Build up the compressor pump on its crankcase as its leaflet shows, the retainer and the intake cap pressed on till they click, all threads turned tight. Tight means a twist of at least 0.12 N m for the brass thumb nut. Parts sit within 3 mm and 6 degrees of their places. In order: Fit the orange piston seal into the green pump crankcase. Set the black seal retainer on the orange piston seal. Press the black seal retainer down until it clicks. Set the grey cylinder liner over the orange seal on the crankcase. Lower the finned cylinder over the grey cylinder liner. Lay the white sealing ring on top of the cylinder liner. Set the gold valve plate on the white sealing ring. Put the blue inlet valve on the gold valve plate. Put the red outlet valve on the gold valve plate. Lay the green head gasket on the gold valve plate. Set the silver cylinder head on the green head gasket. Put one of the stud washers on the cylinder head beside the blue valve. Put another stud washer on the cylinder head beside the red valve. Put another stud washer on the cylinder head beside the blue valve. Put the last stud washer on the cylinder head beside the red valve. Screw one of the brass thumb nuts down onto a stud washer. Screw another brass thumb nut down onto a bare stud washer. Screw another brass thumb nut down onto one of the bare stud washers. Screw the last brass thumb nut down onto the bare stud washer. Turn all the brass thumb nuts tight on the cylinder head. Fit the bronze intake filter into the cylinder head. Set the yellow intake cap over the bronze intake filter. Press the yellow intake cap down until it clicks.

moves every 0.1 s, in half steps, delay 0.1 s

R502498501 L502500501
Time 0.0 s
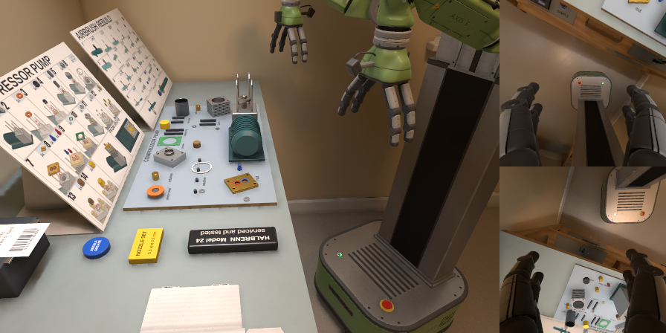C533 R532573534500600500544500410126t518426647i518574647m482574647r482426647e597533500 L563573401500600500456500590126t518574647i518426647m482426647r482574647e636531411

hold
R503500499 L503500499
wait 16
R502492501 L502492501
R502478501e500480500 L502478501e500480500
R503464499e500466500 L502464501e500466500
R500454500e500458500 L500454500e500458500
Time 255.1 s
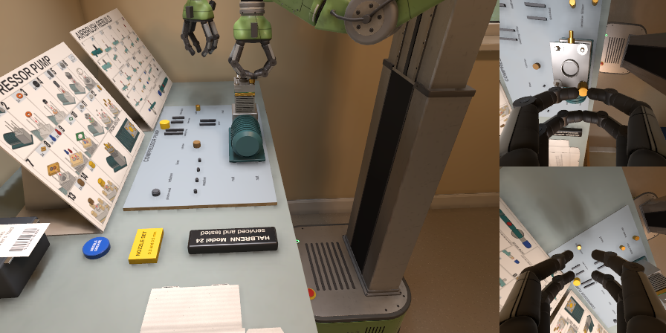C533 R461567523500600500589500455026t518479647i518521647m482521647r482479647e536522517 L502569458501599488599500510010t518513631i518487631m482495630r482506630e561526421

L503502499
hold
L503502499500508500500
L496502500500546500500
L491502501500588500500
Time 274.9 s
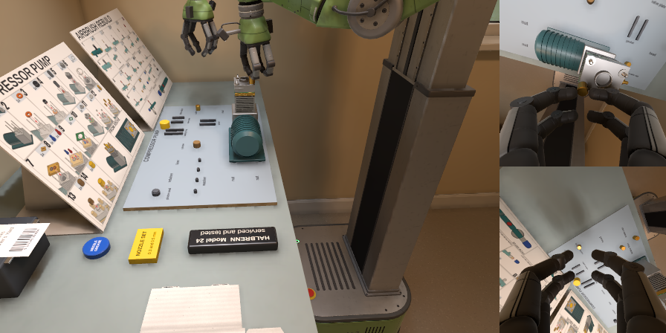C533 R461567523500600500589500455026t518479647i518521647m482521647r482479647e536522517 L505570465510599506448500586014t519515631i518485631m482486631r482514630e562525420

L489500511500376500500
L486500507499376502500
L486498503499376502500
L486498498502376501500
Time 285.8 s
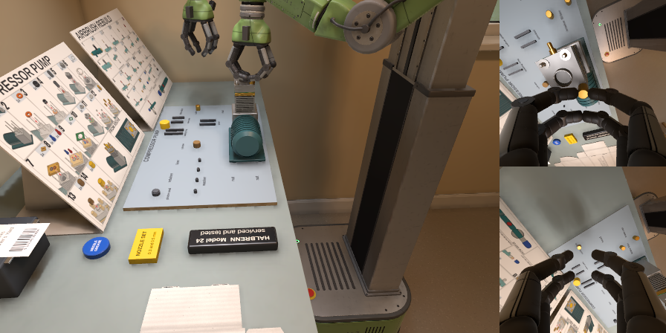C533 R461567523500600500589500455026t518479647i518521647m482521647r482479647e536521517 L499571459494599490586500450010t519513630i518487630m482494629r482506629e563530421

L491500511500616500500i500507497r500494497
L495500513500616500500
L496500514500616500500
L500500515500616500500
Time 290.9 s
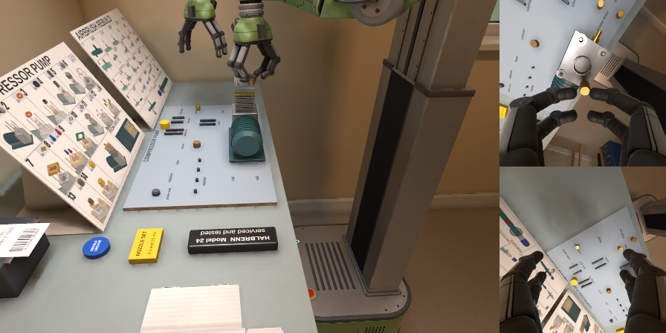C533 R464566522500600499593500462111t519437647i518565647m482564647r482436647e539520516 L502569457506599490581501558015t519516631i518484631m482485630r482515630e563517420

R591476453497444497500t500506500i500489500m500489500r500510500 L451494415501426509500
R607482445496434494500t500505500i500489500m500489500r500510500 L439498397501412509500
R611498442496428494500t500504500i500489500m500490500r500510500e592502493 L435498391500408511500e486510496
R610520444493422495500t500506500i500489500m500489500r500510500 L434500388500406511500
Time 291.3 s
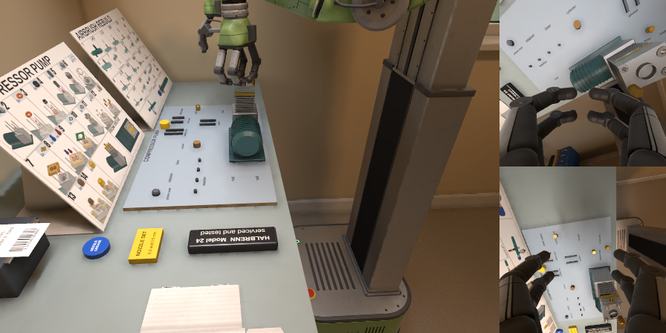C533 R485562511503600498600497507091t518444647i518552647m482552647r482447647e558519514 L490568437504600494535504594015t519515631i518484631m482485630r482515630e560520418

R599548450493418495500t500507500i500489495m500489496r500511497 L433500390501406509500
R579578461492418494500t500508500i500489491m500489492r500511493 L430496391501406509500
R560606471492422494500t500508499i500488485m500488486r500512488 L432498392501408507500
R546618478491426496500t500508495i500489488m500489487r500512486 L436500398502412505500
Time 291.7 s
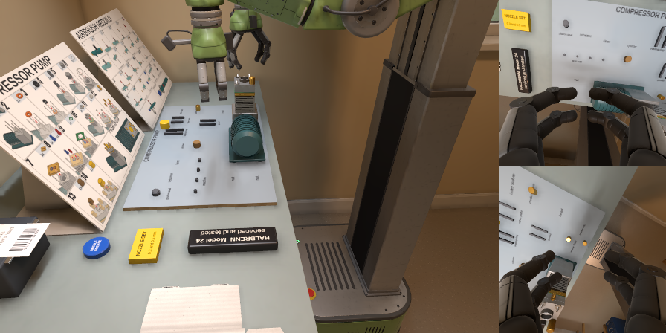C533 R502577503507600496579496561067t518453647i518536638m482537639r482462641e573523515 L477568414502600498468502595015t519515631i518484631m482485630r482515630e551522416

R536618482490434498500t500508492i500489492m500490491r500511490e518518503 L445500412502424505500e445516475
R530612484492444499500t500509489i500490497m500490496r500510495 L461500436500446504500
R524596488494458500500t500512488i500489499m500490499r500509498 L479498463501468503500
R515568495497478503500t500511492i500495500m500489500r500511500 L494496484499486502500
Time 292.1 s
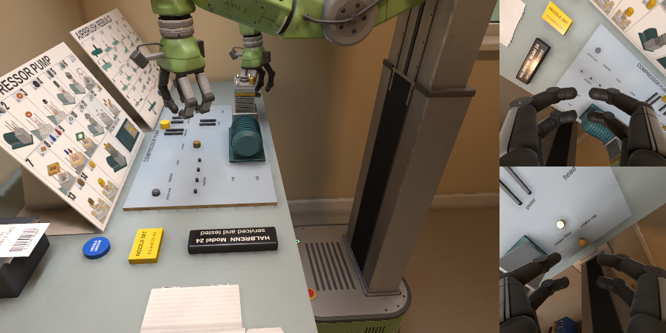C533 R508601499512599495548499588042t518466635i518524630m482525631r482475631e576528516 L468568400500600501433500574015t519515631i518484631m482485630r482515630e542524411

R506540500t500508496i500495500m500495500r500505500
R502516501499500502500t500506499i500496500m500496500r500505500
Rt500505499m500498500
Rt500506500
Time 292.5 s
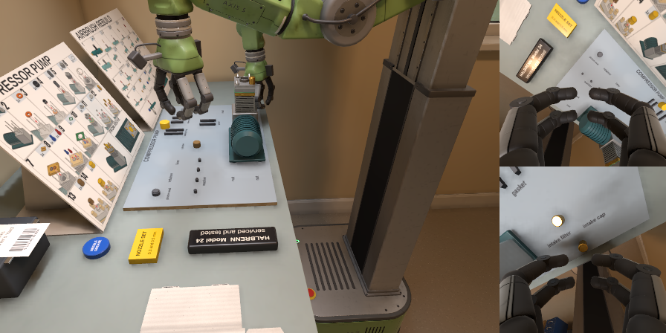C533 R508606499511599495545500589027t518476631i518518630m482518631r482482631e576530516 L468568400500600500431500573015t519515631i518484631m482485630r482515630e542524411

R502498501t500506500
Rt500505500
Rt500501499i500497499m500497499r500503499
Rt500501500i500499500m500499500r500501500
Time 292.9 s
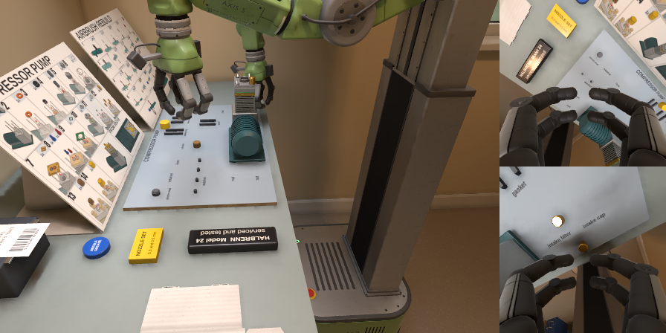C533 R508606499511599495545500589019t518481630i518516630m482516630r482484630e576530516 L468568400500600500431500573015t519515631i518484631m482485630r482515630e542524411

Rt500501499i500498499m500498499r500502499 L502498501
Rt500502500i500501500m500501500r500499500
hold
Ri500501501r500499501
hold
R502500501
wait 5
R502500501 L501500503
hold
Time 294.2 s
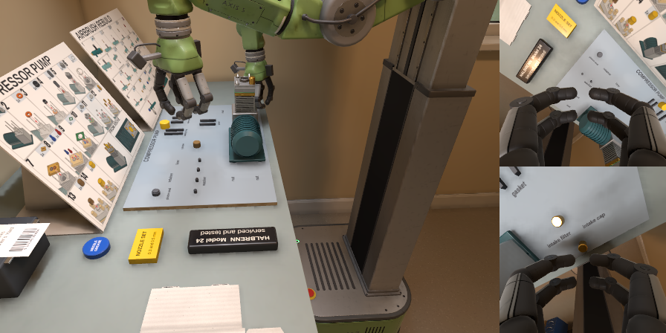C533 R508606499511599495545500589018t518483630i518517631m482517630r482483631e576530516 L467568400500600500431500573015t519515631i518484631m482485630r482515630e541524411

hold
hold
R500504500
R499510502
R501518503
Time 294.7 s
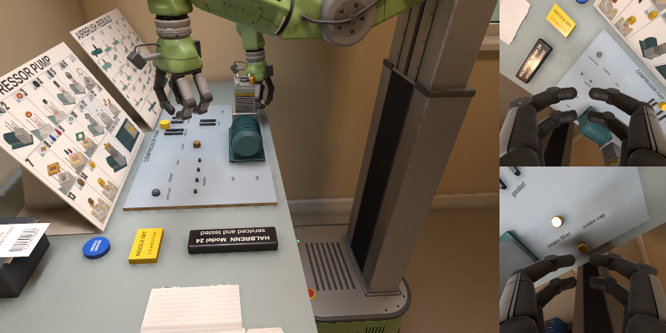C533 R508607499511599495545500589018t518483630i518517631m482517630r482483631e576530516 L467568400500600500431500573015t519515631i518484631m482485630r482515630e541524411

R501524503
R499524502
R502520501
R503516499
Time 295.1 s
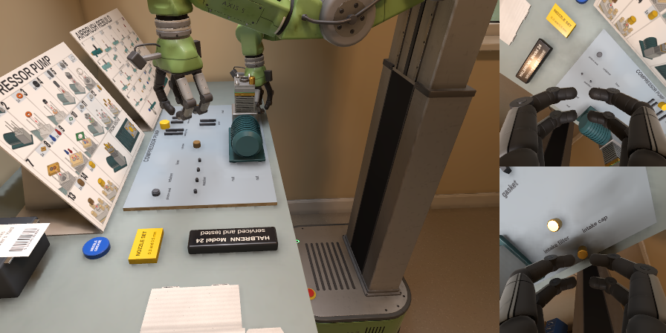C533 R508612500511599495546500589018t518483630i518517631m482517630r482483631e575532516 L467568400500600500431500573015t519515631i518484631m482485630r482515630e541524411

R503510499
R502504501
hold
hold
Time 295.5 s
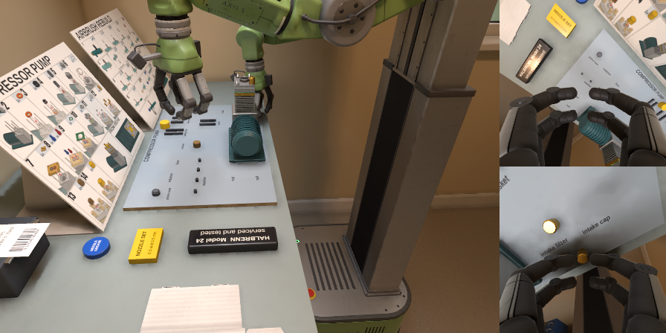C533 R508614500511599495545500589018t518483630i518517631m482517630r482483631e575532516 L467568400500600500431500573015t519515631i518484631m482485630r482515630e541524411

Rt500503500i500497500m500498500r500503500
Rt500505500i500495500m500496500r500505500
Ri500495500m500496500r500505500
Rt500504500i500495500m500495500r500505500
Rt500498500i500499500m500495500r500505500
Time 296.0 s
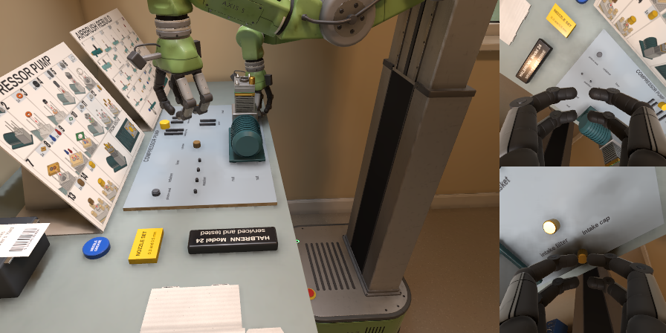C533 R508613500511599495545500589010t518487631i518513631m482513630r482488631e575532516 L467568400500600500431500573015t519515631i518484631m482485630r482515630e541524411

Rr500505500
Ri500500499m500495500r500505499
Rm500495500r500505499
Rm500495500r500504500
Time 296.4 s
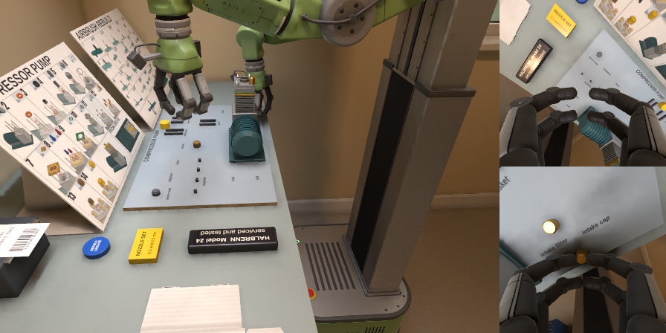C533 R508614500511599495545500589012t518485630i518513631m482508631r482493631e575532516 L467568400500600500431500573015t519515631i518484631m482485630r482515630e541524411

Rt500503499i500497499m500499499r500502499
Rt500505498i500493497m500496496r500505496
Rt500506500i500495500m500497499r500502499
Rt500502500i500498499m500497499r500503499
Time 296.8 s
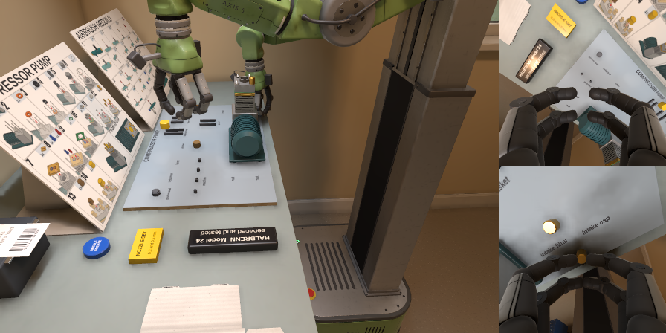C533 R508613500511599495545500589010t518486631i518512631m482507630r482494630e575532516 L467568400500600500431500573015t519515631i518484631m482485630r482515630e541524411

Rt500504498i500494497m500494498r500506498
Rt500505496i500492494m500492495r500508495
Ri500492495 L502498501
Rt500506497i500491495m500491495r500508495
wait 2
R502486501
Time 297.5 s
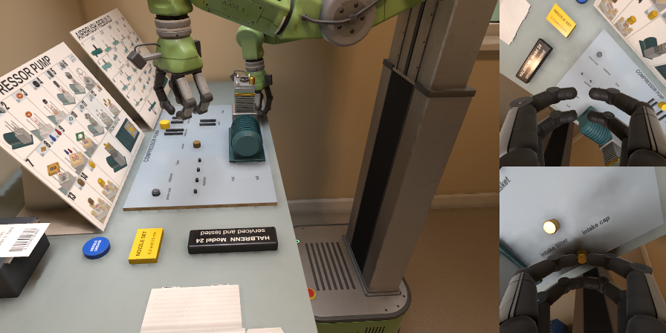C533 R508613500511599495545500589010t518487631i518513631m482506630r482495630e575532516 L467568400500600500431500573015t519515631i518484631m482485630r482515630e541524411

R502468501500496500500
R499440497500484500500
R498414495499470502500e503486503 Le500498500
R495392491499454502500e501482503
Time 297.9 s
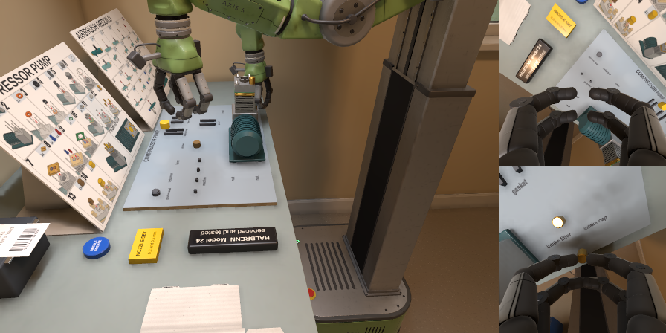C533 R508602499510599496535500594010t518487631i518513631m482506630r482495630e576529517 L467568400500600500431500573015t519515631i518484631m482485630r482515630e542524411

R496384490501442503500e492478503
R495380487502434501500e491482501 Le498504499
R492382482501430498500
R481388466501424498500
